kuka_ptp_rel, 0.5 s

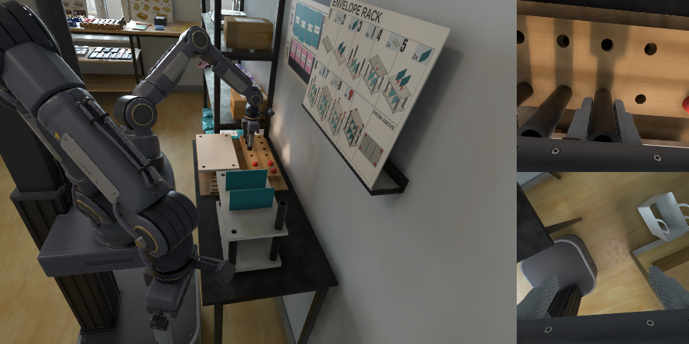R joints 39 -10 -11 121 -18 54 -22, 207 -449 242, 0 0 -100, -33 -94 0, 110. L joints 32 45 11 83 -35 49 -1, 502 408 74, 0 0 -100, 1 -100 0, 24. Torso joints 517. Base. Camera 250 -751 772, 21 78 -59, 98 -19 9

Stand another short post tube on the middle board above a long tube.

L: PTP_REL {A1 -1.31, A2 -5.92, A3 1.33, A4 0.36, A5 2.44, A6 5.76, A7 -1.08}
L: GRIP(0.0)
